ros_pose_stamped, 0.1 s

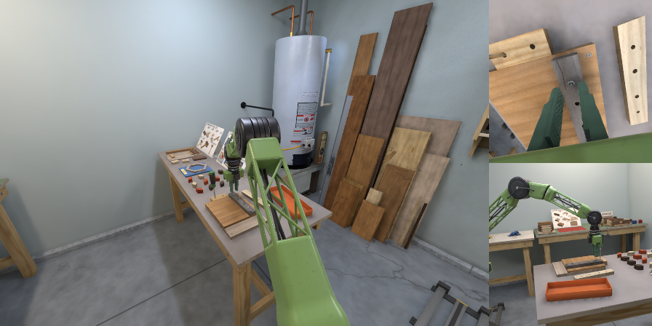R 1023 53 77, -1 0 -100, 38 -92 0, 22. Base. Camera 31 177 670, 91 -17 -38, -19 -98 0
pose: {position: {x: 1.0232, y: 0.0527, z: 0.0772}, orientation: {x: 0.981, y: 0.194, z: -0.006, w: 0.001}}
gripper: {position: 0.0224}
base: {forward: 0.0000, left: 0.0000, turn_left: 0.000}

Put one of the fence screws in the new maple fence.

pose: {position: {x: 1.0230, y: 0.0517, z: 0.0512}, orientation: {x: 0.981, y: 0.194, z: -0.001, w: -0.001}}
base: {forward: 0.0002, left: -0.0002, turn_left: 0.000}
